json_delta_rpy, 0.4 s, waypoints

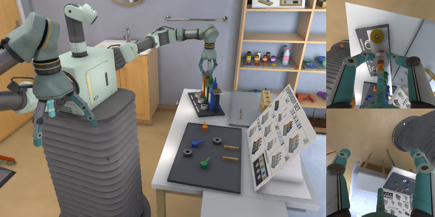R 278 -417 1176, 0 0 -100, 0 100 0, 142, tips 0 -82 147, 71 41 147, -71 41 147. L 427 627 971, 0 0 -100, 64 77 0, 32, tips 0 25 146, 20 -12 146, -21 -12 146. Base. Camera 764 -868 1537, -35 81 -47, 93 38 -2

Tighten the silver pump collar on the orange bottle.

{"right": {"position": {"x": 0.1, "y": -0.2, "z": -0.1}, "thumb": {"thumb_x": 0.0, "thumb_y": 0.1, "thumb_z": 0.0}}, "left": {"position": {"x": 0.2, "y": 0.6, "z": 0.1}, "rotation": {"roll": 0.2, "pitch": -0.2, "yaw": -60.5}, "grip": 0.12, "thumb": {"thumb_x": 0.0, "thumb_y": -12.8, "thumb_z": -5.3}, "index": {"index_x": -14.2, "index_y": 10.9, "index_z": -8.0}, "middle": {"middle_x": 16.1, "middle_y": 7.8, "middle_z": -8.2}}, "base": {"forward": 0.1, "left": 0.2, "turn_left": 0.0}}
